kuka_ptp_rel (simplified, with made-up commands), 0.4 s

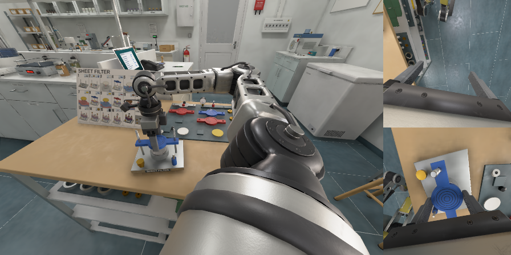R joints 105 77 -102 119 -85 91 9, 362 -332 891, 0 0 -100, 54 -84 0, 71. L joints 136 40 -98 82 123 -115 47, 406 224 1171, 0 0 -100, 0 100 0, 110. Torso joints 322. Base. Head -62 36. Camera 81 -77 1211, 38 -71 -59, -88 -47 0

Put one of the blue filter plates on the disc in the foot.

R: PTP_REL {A1 -1.73, A2 -0.36, A3 -4.33, A4 -0.12, A5 -3.18, A6 -5.13, A7 0.11}
R: GRIP(61.2)
L: PTP_REL {A1 -0.11, A2 0.14, A3 -0.04, A4 0.30, A5 -0.05, A6 0.19, A7 0.08}
SET_torso({t1 1.5})
